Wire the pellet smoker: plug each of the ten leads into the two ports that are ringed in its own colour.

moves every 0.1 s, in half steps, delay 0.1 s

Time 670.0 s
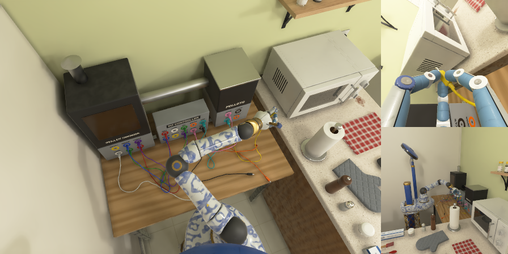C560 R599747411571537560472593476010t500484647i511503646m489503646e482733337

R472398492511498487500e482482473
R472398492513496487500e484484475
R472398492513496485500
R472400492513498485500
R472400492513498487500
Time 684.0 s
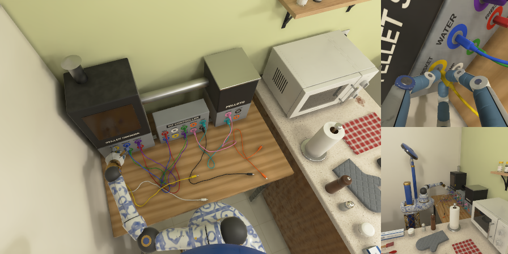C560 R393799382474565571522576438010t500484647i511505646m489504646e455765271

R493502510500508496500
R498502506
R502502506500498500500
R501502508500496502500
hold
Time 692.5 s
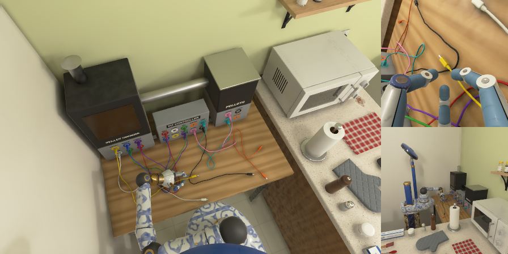C560 R486817353572564526440577478024t500480647i517510646m483510647e459774257

R541508517500504500500
R545514517500504500500
R541520517500504500500
R533524512500504500500e497500516
R525528510e495490514
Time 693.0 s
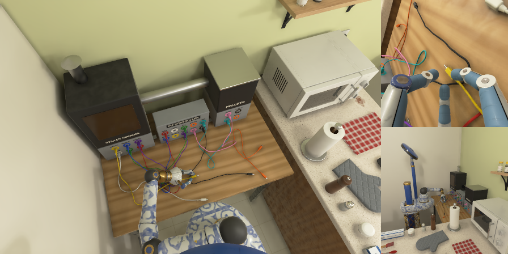C560 R496821357573564523439577481023t500481646i517510646m483510647e458776261

R518532505500502500500e497496510
R508528503
R504522502
R502512500
R504508500
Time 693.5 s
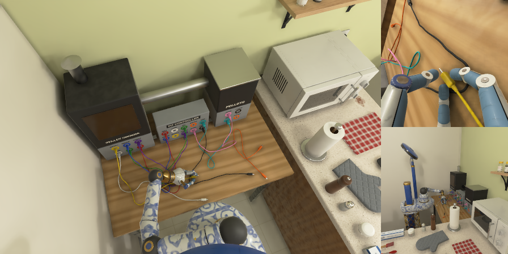C560 R499827358574564522439577481021t500481646i517508646m484507646e458776264

Rm499504501
R504506500i500504501
Rt500504500i490497501m511497500
Ri479491492m522491490
hold
Ri483495491m516496491
Ri483498492m515499493
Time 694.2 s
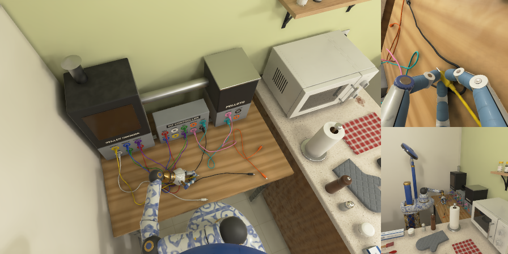C560 R499828358573564522439577481010t500484646i512501646m490500645e458776264

hold
hold
hold
hold
hold
R500484502
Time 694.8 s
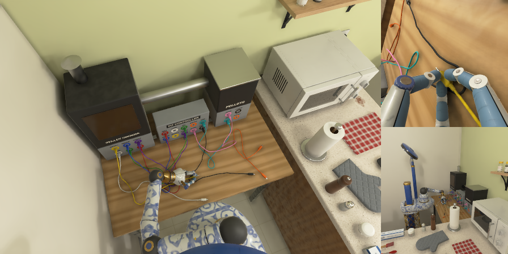C560 R499828358574564522439577481009t500485646i512501646m490500645e458776264

R500468502
R500452506500492500500
R501442512500482500500
R501442518502472500500
R498450524502466500500
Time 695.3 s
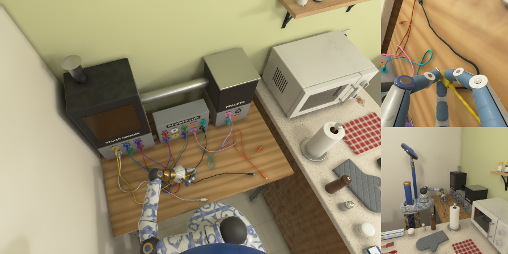C560 R500818360571565528440576476009t500485646i512501646m490500645e457771262

R496462526500464500500
R494470526500464500500
R494476526500464498500
R492482526502462500500
R490486525502462500500
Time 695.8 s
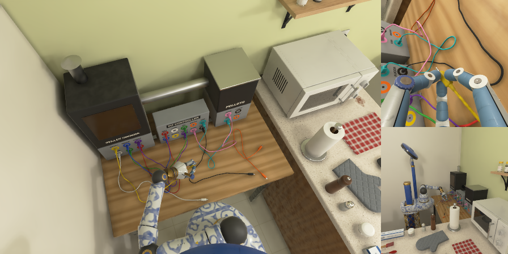C560 R498809367558565550451576458009t500485646i512502646m489500645e458763256

R488488525500464500500e501462490
R486492525500464500500e500456494
R486494525500462500500
R484494523502462502500
R482498523502462502500
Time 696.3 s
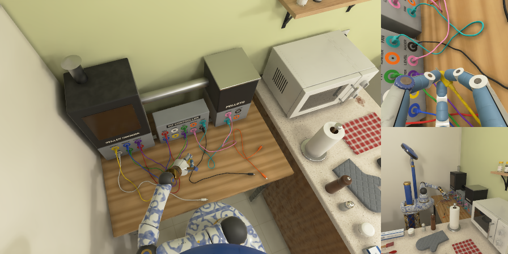C560 R494807375538565566468576444009t500485646i512502646m489500645e458751254

R482500523500464500500e510404539
R487500521500466500500e502464526
R484502523500464500500e490538507
R480504525500462500500e482590499
R478506529502460500500e484604507
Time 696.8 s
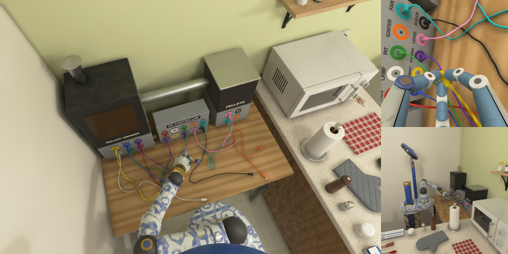C560 R489807381515565575487576436009t500485646i512502646m489500645e458737261

R478510529502460500500e489596521
R478514531500462500500
R476516534500462500500
R475522542500462502500e498574564
R475528552500462502500
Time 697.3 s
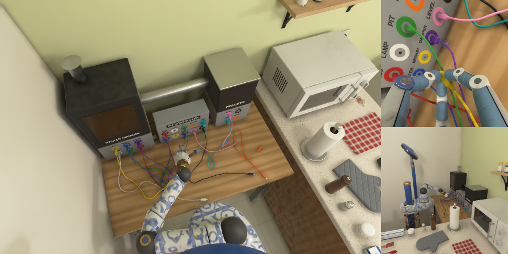C560 R483810390489564576510577437009t500485646i512502646m489500645e455759267

R476532561500470502500
R480530563500480502500
R483524551
R490516537498496500500
R495508520
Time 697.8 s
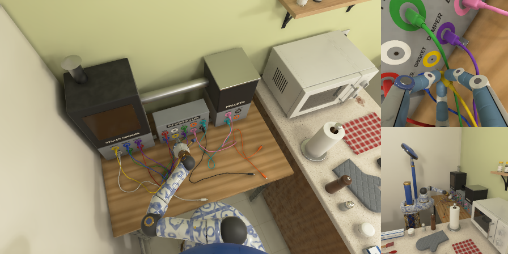C560 R477817404475564573521577440009t500485646i512502646m489500645e456770286

hold
hold
hold
R498500502
R497498510496498498500
R497496518490496497500
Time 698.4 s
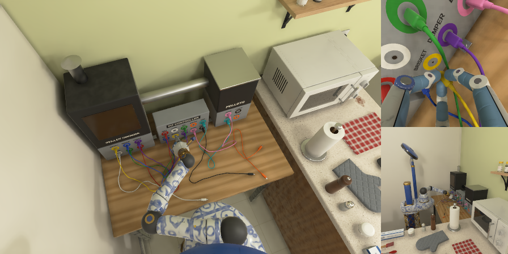C560 R476817406475565572522576439009t500485646i512502646m489500645e456770288

R497498518
R497500514
R495502510
R495502508
R495502508
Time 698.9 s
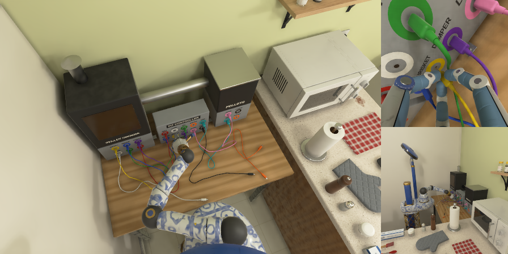C560 R476817410474568569523574436009t500485646i512502646m489500645e457768293

R495500510
R497500512498496502500
R497500512498494502500
R495502512500502498500e502506504
R491502509502508496500e499506490
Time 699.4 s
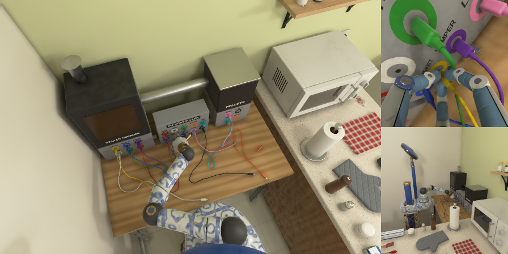C560 R475817412473568568524573436009t500485646i512502646m490501645e457767296

Re499502492
R497500508500498502500
hold
hold
hold
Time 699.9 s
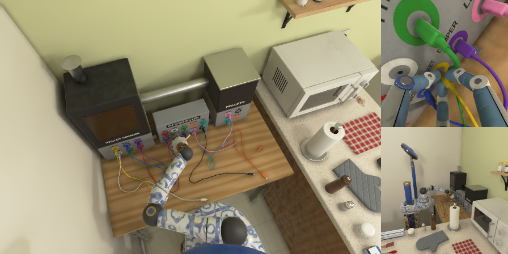C560 R475817412475568569524573436009t500485646i512503646m490501645e457768296

R498504504t500496500i505508501m493509502
R500504502i506509501m492510502
R500504500i506509501m492511502
R500502498i505507501m496504501
R503500488504500502500m500499500
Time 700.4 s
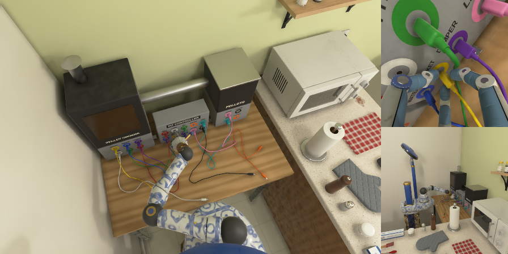C560 R475817412475568569524573436024t500481646i518510646m482512647e457768296

R508500476506502502500
R508498474506502502500i499502500
R507496478506502502500m501499500
R505496488i498499500
R502498496i498497500
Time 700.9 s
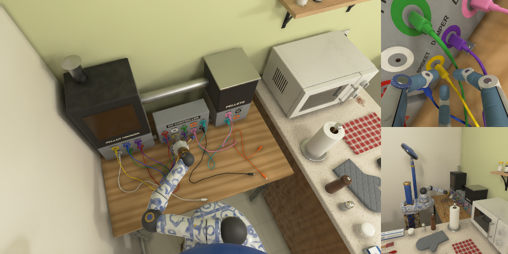C560 R476817407474564572521577439025t500481646i519514647m483510647e456769290

Ri498496500
hold
hold
R500500500t500504500i497498500m504498500
R498502500t500505500i496497500m505497500
Rt500505500i496497500m505497500
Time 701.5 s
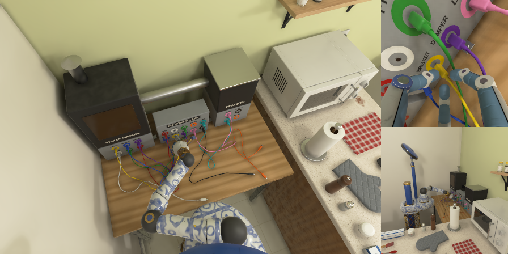C560 R476817407474564572521577439019t500483647i515509647m485509647e456769289

R498500502t500505500i496497500m505497500
Rt500505500i495498500m505497500
Rt500505500i495498500m505497499
Rt500505500i495498500m506497499
R498500502t500505500i499500500m505497500
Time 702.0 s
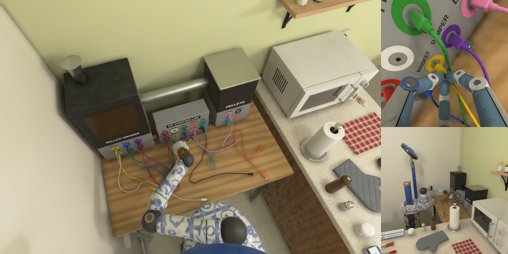C560 R476817407474564572521577439003t500491647i510505647m492504647e456769289

R498500506t500505500m501500500
R497500508t500506500m500500499
R497500510t500507499e502506506
R497498512t500506496i491494495m510493494
R495496514t500505496i490493495m511492495
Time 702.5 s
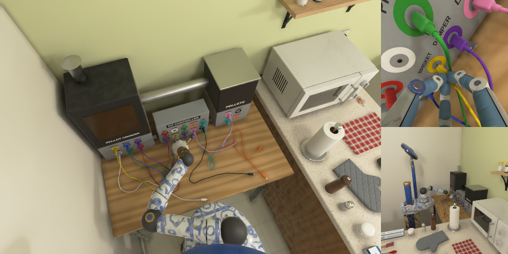C560 R476816408474564572521576439000t500497647i509507647m493506647e456770290

R495496516
R495498518
R493500518
hold
hold
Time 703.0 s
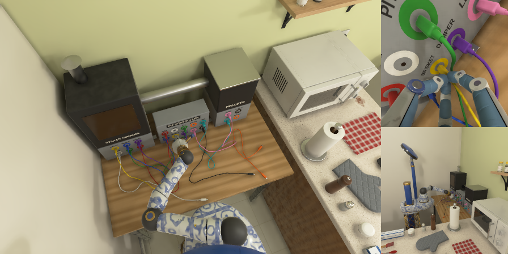C560 R475815409475565572522576439000t500499645i510507648m494506648e456769291

R495502512
hold
R495502510
R498500502t500498499i495495496m505494495
R500498496t500489501i502499498m496499497
R502498494t500484501i508503499m490503498
R502496494t500486501i509504500m490505499
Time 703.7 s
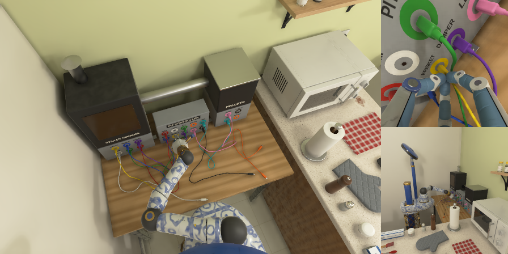C560 R475815409474564572521576439004t500491646i510506646m492505646e456769291

R505488488
R507474482500502500500
R510462473500510500500i501500500
R514456463500518500500e491466449
R517456457500528500500e494462437
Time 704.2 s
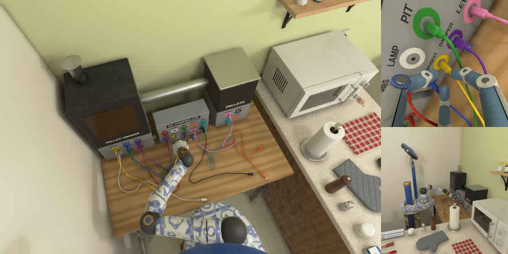C560 R477809404478564573518577438024t500480646i518510646m483510646e455765287

R519460455500534498500
R517470455500536498500
R517476453500538500500
R517482451500540500500
R517486451500538498500e514432441
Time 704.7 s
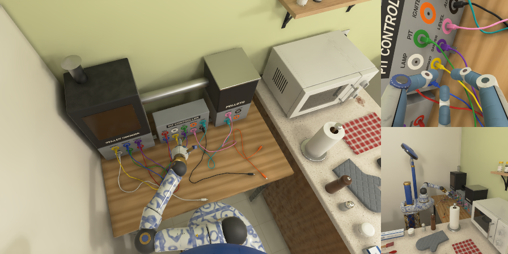C560 R483801391501564577498577436024t500480646i518510646m482510646e455753269

R517490449500538498500e517438449
R515494449500538498500e517456453
R513496449500538500500e513502453
R515498447500538500500e507556446
R518502445498538498500
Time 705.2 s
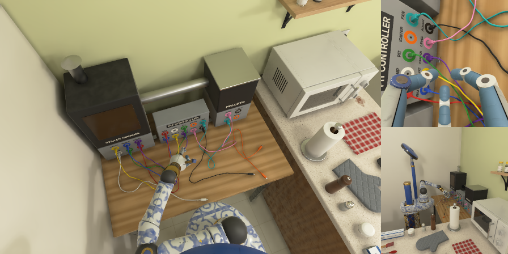C560 R488799378526564572477577440024t500480646i518510646m482510646e459741255

R516504443498540498500
R516506443500540498500
R516506441500540498500
R514510439500538498500
R512512439500538500500
